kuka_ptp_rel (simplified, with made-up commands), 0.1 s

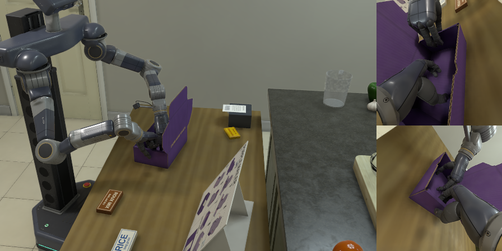R joints 40 48 -59 84 72 -79 -70, 528 -118 51, 28 4 -96, 0 100 4, 4, tips 16 40 122, 23 58 124, 6 59 124, -10 42 58, -21 41 52. L joints 33 61 -88 88 59 -54 2, 512 20 17, 2 1 -100, -61 80 0, 61, tips 14 -9 124, 24 -89 125, 6 -81 124, -10 -42 60, -21 -40 54. Torso joints 493. Base. Camera 1214 -1364 1008, -33 80 -50, 92 38 0

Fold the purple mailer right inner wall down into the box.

R: PTP_REL {A1 -0.94, A2 0.77, A3 -0.76, A4 0.25, A5 -1.70, A6 -0.29, A7 1.55}
R: GRIP(0.4)
R: SET_thumb({thumb_x -1.0, thumb_y -10.6, thumb_z 4.6})
R: SET_index({index_x 0.6, index_y 5.0, index_z 1.6})
R: SET_middle({middle_x 0.0, middle_y 5.4, middle_z 2.2})
R: SET_ring({ring_x 0.0, ring_y 0.4, ring_z 1.2})
L: GRIP(57.0)
L: SET_middle({middle_x 0.0, middle_y -1.0, middle_z 0.9})
L: SET_ring({ring_x 0.1, ring_y 1.1, ring_z 1.7})
L: SET_little({little_x -0.6, little_y 1.1, little_z 1.2})
